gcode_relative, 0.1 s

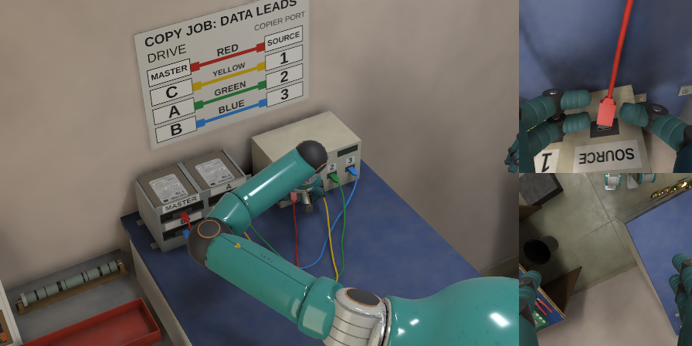R 334 -163 324, 0 0 -100, 0 100 0, 126, tips 0 -75 146, 12 74 147, -12 74 147. L 606 307 30, 46 13 -88, -14 99 7, 25, tips 0 21 130, 12 -20 131, -12 -20 131. Base. Camera -852 406 1290, 78 -1 -63, -4 -100 -4

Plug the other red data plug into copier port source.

T2 G91 G1 X0.0 Y0.0 Z0.0 A0.0 B0.0 C0.0 S23.1
T2 M100 (thumb) 0.0 -3.3 -0.7
T2 M100 (index) 0.0 2.3 -0.4
T2 M100 (middle) 0.0 2.3 0.0
